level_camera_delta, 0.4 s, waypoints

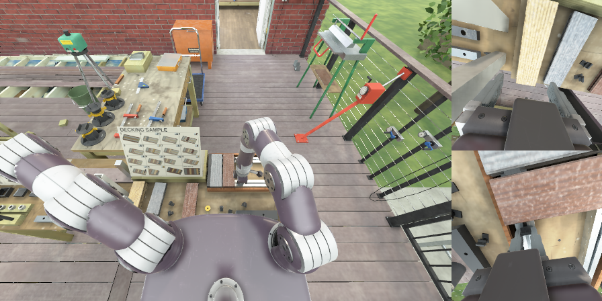R 88 872 392, 0 100 1, 0 -1 100, 19. L -502 783 233, 0 100 0, 100 0 3, 94. Base. Head 0 55. Camera 926, 0 82 57, 100 0 0

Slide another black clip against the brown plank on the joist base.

R476500501500500501515 L501500500 B500500500 E500500
